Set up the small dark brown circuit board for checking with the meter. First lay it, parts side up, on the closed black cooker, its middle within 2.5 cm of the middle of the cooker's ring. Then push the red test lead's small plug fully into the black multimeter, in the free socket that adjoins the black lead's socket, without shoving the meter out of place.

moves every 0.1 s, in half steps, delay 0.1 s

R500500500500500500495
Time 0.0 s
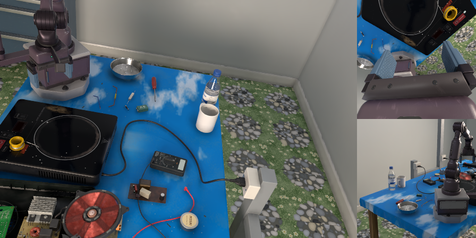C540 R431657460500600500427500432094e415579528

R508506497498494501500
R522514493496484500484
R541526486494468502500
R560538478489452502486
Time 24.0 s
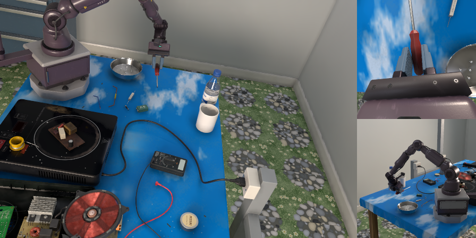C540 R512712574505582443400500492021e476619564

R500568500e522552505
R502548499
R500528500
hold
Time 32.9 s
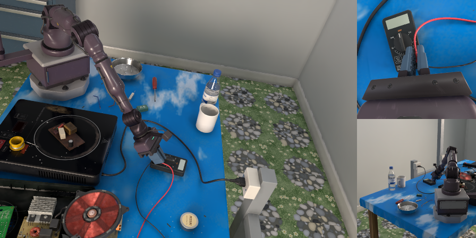C540 R523718447561577480469500405008e449631491

R500494500
hold
hold
hold
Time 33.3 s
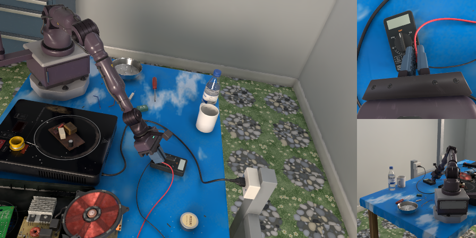C540 R523718447561577480469500405008e450630491

R500502500
R500506500499500498511
hold
hold
hold
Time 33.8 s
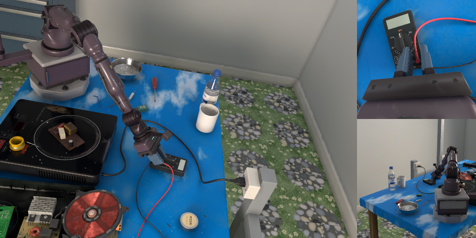C540 R523719447561576480469500405019e449631490

R500498500
R500486500
R498470501501500502507
R495452503
R489436509500500500524
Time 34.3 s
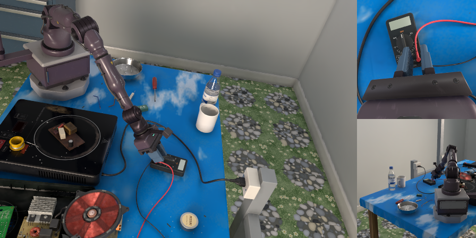C540 R523712447561577480469500405026e449625493

R480432520
R473438524500500500507
R476452522
R484468515
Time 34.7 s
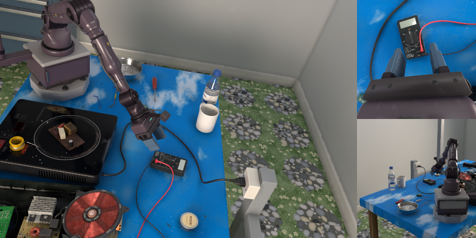C540 R518699452561577480469500405050e444612497

R491486508
hold
R500500500
hold
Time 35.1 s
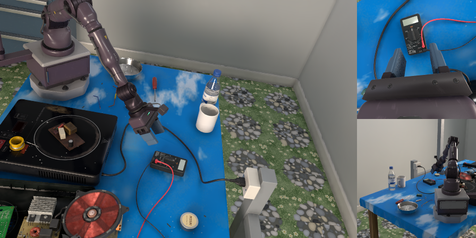C540 R517697453561577480469500405050e443610498

hold
hold
hold
hold
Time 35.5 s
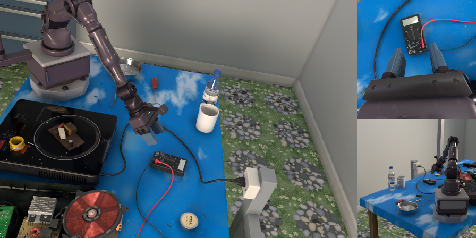C540 R517697453561577480469500405050e443610498

hold
hold
hold
hold
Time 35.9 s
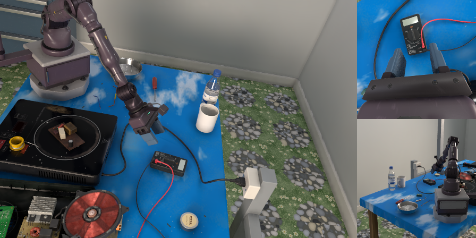C540 R517697453561577480469500405050e443610498

done
